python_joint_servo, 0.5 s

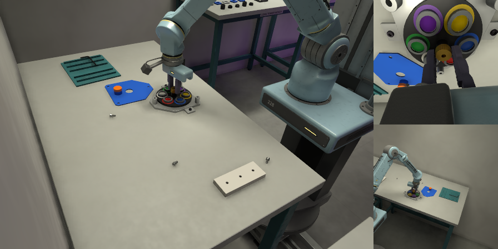R joints 6 42 -28 106 18 46 104, 513 -211 49, 0 1 -100, -21 98 1, 23. Torso joints 530. Base. Camera 924 502 543, -44 -65 -62, -85 52 6
arm.servo_j([0.096, 0.730, -0.488, 1.856, 0.319, 0.809, 1.822])
arm.gripper.move(0.023)
torso.move(0.530)
base.move(0.000, 0.000, 0.000)

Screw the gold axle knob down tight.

arm.servo_j([-0.047, 0.780, -0.703, 1.898, 0.530, 0.868, 2.354])
arm.gripper.move(0.012)
